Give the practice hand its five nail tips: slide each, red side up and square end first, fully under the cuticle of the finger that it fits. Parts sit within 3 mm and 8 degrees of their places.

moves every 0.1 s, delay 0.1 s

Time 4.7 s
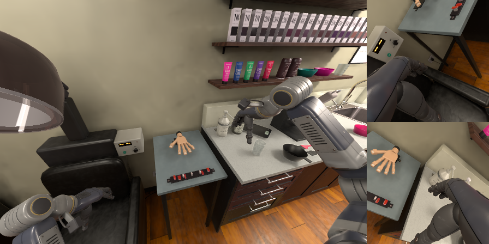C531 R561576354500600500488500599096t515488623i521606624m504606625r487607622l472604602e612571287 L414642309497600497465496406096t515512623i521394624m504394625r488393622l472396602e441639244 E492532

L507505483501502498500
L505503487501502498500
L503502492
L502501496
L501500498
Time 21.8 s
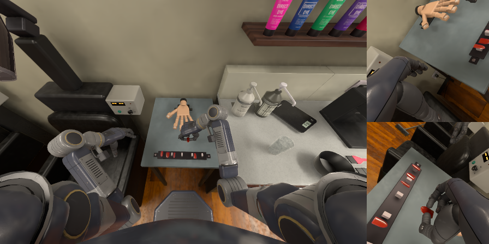C554 R502647330498600495400498505004t518533606i519559608m506544566r490541559l479540553e543627269 L428636315500600500449500414096t515512623i521394624m504394625r488393622l472396602e447632247 E500554

R487502520
R493502513
R497501505
hold
R501499499500500500500
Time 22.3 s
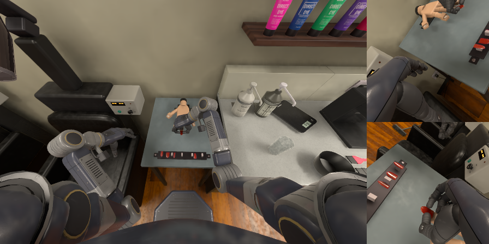C554 R497649338497600494400498505004t518533606i519559608m506544566r490541559l479540553e541625274 L428636315500600500449500414096t515512623i521394624m504394625r488393622l472396602e447632247 E500554

hold
hold
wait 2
R500499500
R500499502501500500500
R501500504
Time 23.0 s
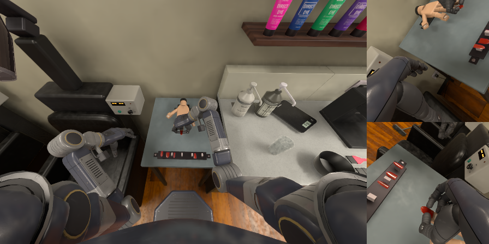C554 R497648339498600494400498505004t518533606i519559608m506544566r490541559l479540553e541624275 L428636315500600500449500414096t515512623i521394624m504394625r488393622l472396602e447632247 E500554

R501500505501501500500
R501500505
R501501505
R501501505
R500500505t500502499i500495497r500501500
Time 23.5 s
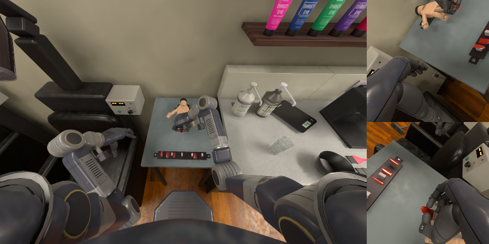C554 R497649342498600495400498505004t518533606i519559608m506544566r490541559l479540553e540623277 L428636315500600500449500414096t515512623i521394624m504394625r488393622l472396602e447632247 E500554

R500499503
R501499502
R501500502
hold
hold
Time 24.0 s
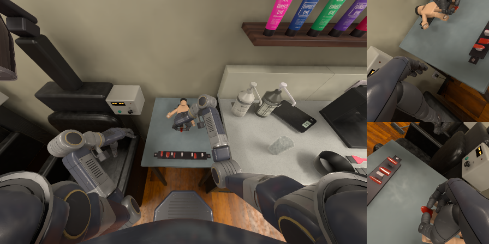C554 R497649344498600495400498505004t519533606i518559608m506544566r490542559l479540553e540623278 L428636315500600500449500414096t515512623i521394624m504394625r488393622l472396602e447632247 E500554

hold
R501500499
hold
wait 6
Rt498502499
Rt499501500i500498499
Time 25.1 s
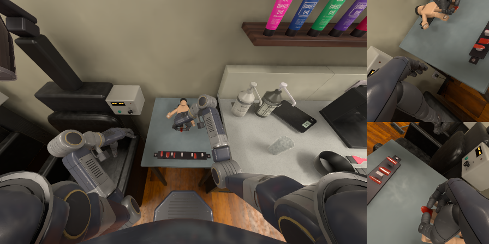C554 R497649344498600495400498506004t519533606i518559608m506544566r490542559l479540553e540623278 L428636315500600500449500414096t515512623i521394624m504394625r488393622l472396602e447632247 E500554

Rt500499500i500501500
Rt500498500i500502500
Rt500496501i499503500
R500499499
Rt500497500i500502500
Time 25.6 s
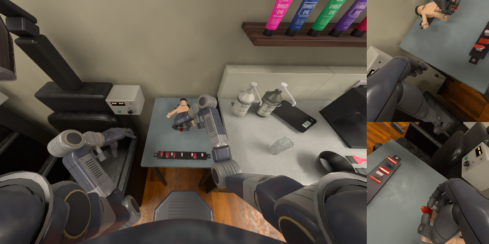C554 R497649344498600495400498506007t519531606i518561608m506544566r490542559l479540553e540623278 L428636315500600500449500414096t515512623i521394624m504394625r488393622l472396602e447632247 E500554

R501500499i500501500
R501500500
Rt500501500i500501500m500499503r500500502l500500502
R501499498i500502500
R500500495502499500500t499501500i500501500m500500504r500499503
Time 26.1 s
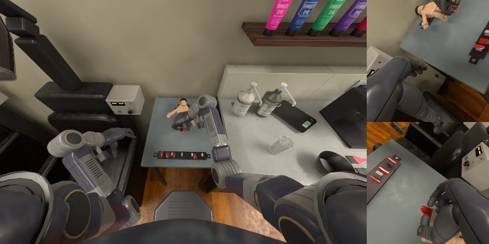C554 R497649344498600495400498505009t519529606i518563608m506544568r490542560l478540554e540623278 L428636315500600500449500414096t515512623i521394624m504394625r488393622l472396602e447632247 E500554

R500500492503499499500m500500503r500500502l500500502
R499500491503499498500m500500503r500500502
R499500493503499499500m500500503r500500502l500500502
R500500496l500500502
Rr500500502
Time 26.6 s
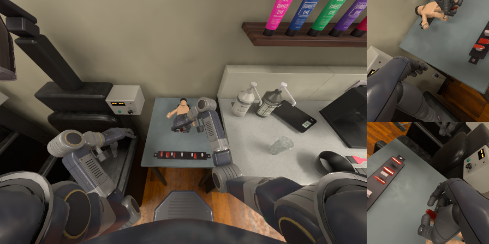C554 R496649341499600500400499504009t518530606i518564608m506544573r490541564l478540557e541625274 L428636315500600500449500414096t515512623i521394624m504394625r488393622l472396602e447632247 E500554

Rm500500501
Rr500500502l500499501
Ri500499500r500499501l501499501
Rt499505501i500495500l501499501
hold
Rt500504500i501495500
Rt500497500i501495500
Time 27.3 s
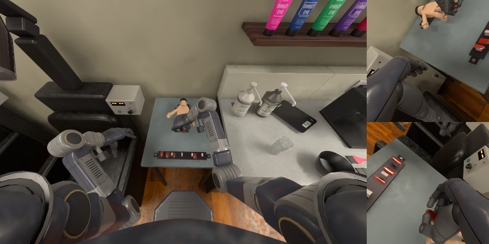C554 R497649341499600500400499504002t517534607i518559608m506543574r490540566l479539559e541625274 L428636315500600500449500414096t515512623i521394624m504394625r488393622l472396602e447632247 E500554

R500500499i501495500
Rt500497500i500495500
Rt500501499i500498499
Rt500505498i500497498m500500499r500500499l500500499
Rm500500498r500500498l500500498
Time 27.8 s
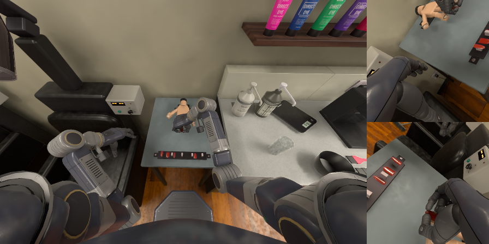C554 R496649341499600500400499504002t517532606i519554608m506543574r490540566l479539559e541625274 L428636315500600500449500414096t515512623i521394624m504394625r488393622l472396602e447632247 E500554

Rt501504499i501496498m500500497r500500497
Rt500503499m500500497l500501498
Rr499501498
hold
Rm500500499
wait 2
R500500501500500499500
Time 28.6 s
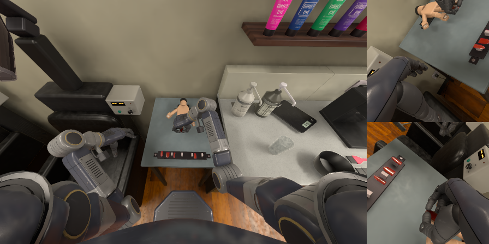C554 R496649341499600500400499504000t518534606i519554608m507544570r490541562l478540556e541625275 L428636315500600500449500414096t515512623i521394624m504394625r488393622l472396602e447632247 E500554

R500500503
R500499507
R501499510501500500500
R501500512
R501500514t499503498
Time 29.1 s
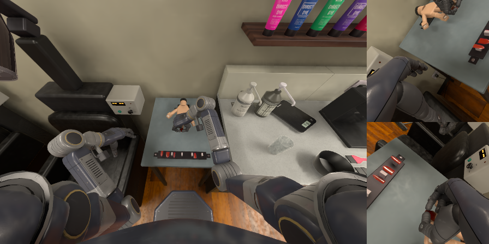C554 R496649343501600499400501503000t519534606i519554608m507544570r490541562l478540556e540624277 L428636316500600500449500414096t515512623i521394624m504394625r488393622l472396602e447632248 E500554

R501500515
R501500510
R502500504
R502500500
R501500497
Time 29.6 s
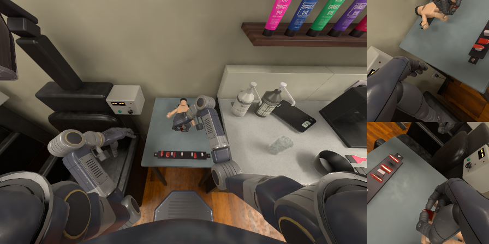C554 R496649343501600500400501503001t523533607i519555608m507544570r490541562l478540556e540624277 L428636316500600500449500414096t515512623i521394624m504394625r488393622l472396602e447632248 E500554

R501500496
L501499499
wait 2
Rm500500501
Rt497501499i500498498r500500501
Rt497495501i499507500m500500502r500500502l500499501
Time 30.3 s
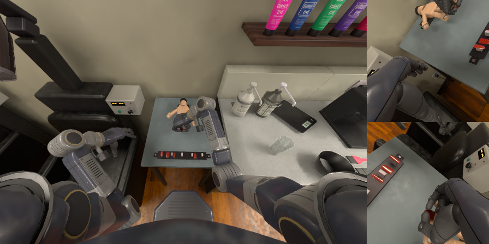C554 R496649342500600501400500504000t520534606i519555608m507544570r490541562l478540556e541624276 L428636316500600500449500414096t515512623i521394624m504394625r488393622l472396602e447632247 E500554

Rt497489501i498517500m500500502r500499503l501499503
Rt497488501i498518500m500500502r500500502
Rt498490500i498512499m500500503r500500502l500500502
Rt499495500l500500501
Rt500498499
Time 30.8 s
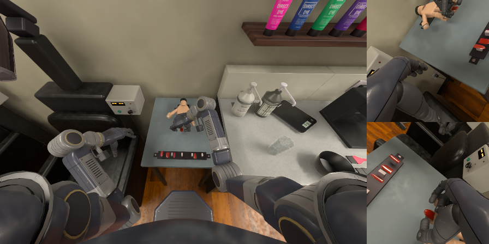C554 R496649342500600500400500504023t516521607i516573608m507543573r490540566l479539559e541624276 L428636315500600500449500414096t515512623i521394624m504394625r488393622l472396602e447632247 E500554

Rt500499499
R501500497
R500500495
R500498492500501500500
R501495488500503500500
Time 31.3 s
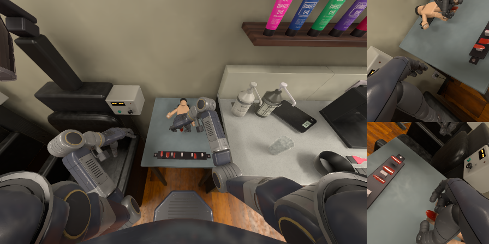C554 R496649341500600500400500504025t516519606i516574607m507543574r490540566l479539560e541624275 L428636315500600500449500414096t515512623i521394624m504394625r488393622l472396602e447632247 E500554

R504493484501509500500
R506492480501517500500
R510494477502525500500
R514498476503531500500
R516501476502534499500
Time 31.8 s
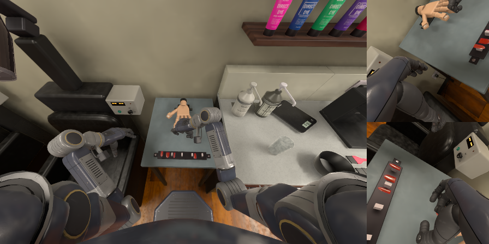C554 R500646330501600503408500540025t516519606i516574607m507543574r490540566l479539560e546631256 L428636315500600500449500414096t515512623i521394624m504394625r488393622l472396602e447632247 E500554

R518504477502535499500
R518507478502535499500
R518509478502535499500
R518510479502535498500
R517513480502535498500
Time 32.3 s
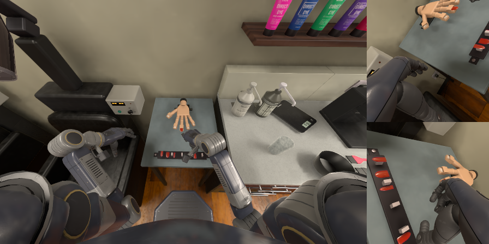C554 R509650319506600505447499585025t516519606i516574607m507543574r490540566l479539560e555631237 L428636316500600500449500414096t515512623i521394624m504394625r488393622l472396602e447632247 E500554

R515514483502534498500
R513514487501531498500
R510513491501524498500
R506510494500517498500
R503506496500509499500
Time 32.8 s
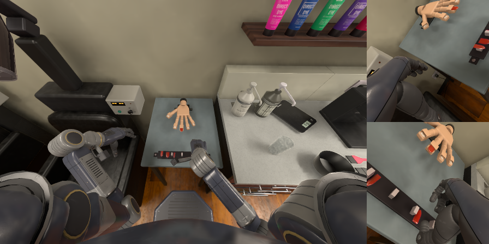C554 R516657312512599502501498600025t516519606i516574607m507543574r490540566l479539560e562630229 L428636316500600500449500414096t515512623i521394624m504394625r488393622l472396602e447632248 E500554

R501502498500503500500
hold
hold
R500500500
R500503500
R501507500
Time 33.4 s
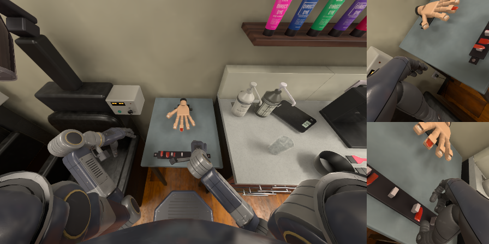C554 R516658312512599502503498600025t516519606i516574607m507543574r490540566l479539560e562630230 L428636316500600500449500414096t515512623i521394624m504394625r488393622l472396602e447632247 E500554

R501511500
R501513500
R501509502500501500500
R501505505
R500502508
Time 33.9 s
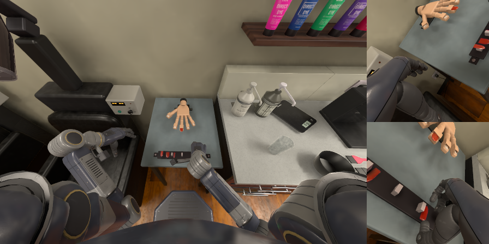C554 R517664313512599501504498600025t516519606i516574607m507543574r490540566l479539560e562630229 L428636316500600500449500414096t515512623i521394624m504394625r488393622l472396602e447632248 E500554

R500500509
R501499508
R501498506
R501496503
R500493500500501500500
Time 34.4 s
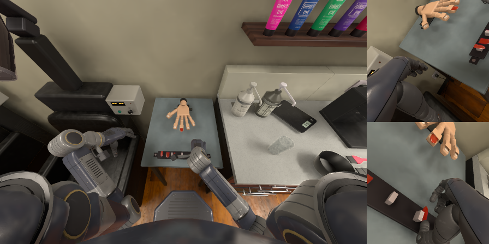C554 R517664317512599501504498600025t516519606i516574607m507543574r490540566l479539560e560630231 L428636316500600500449500414096t515512623i521394624m504394625r488393622l472396602e447632247 E500554

R500490498500507501500
R500489498501514501500
R500492498501523502500
R500495498500530502500
R500497499500534502500
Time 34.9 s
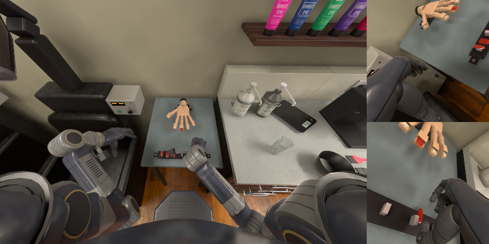C554 R517659317510600500525498597025t516519606i516574607m507543574r490540566l479539560e557631236 L428636316500600500449500414096t515512623i521394624m504394625r488393622l472396602e447632247 E500554

R500497499501535502500
R500498498502535502500
R500499498502534502500
R501499498501526501500
R501499499501517501500e486498507
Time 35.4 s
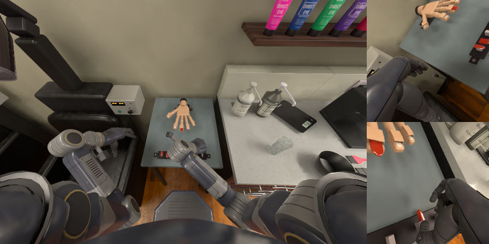C554 R516658316505600498578498562025t516519606i516574607m507543574r490540566l479539560e548632250 L428636316500600500449500414096t515512623i521394624m504394625r488393622l472396602e447632247 E500554

R501499500501513501500e483499498
R500499499501512501500e479498493
R500499499501512500500e477497491
R501500499501514500500e474496491
R501500498501518501500e468494491
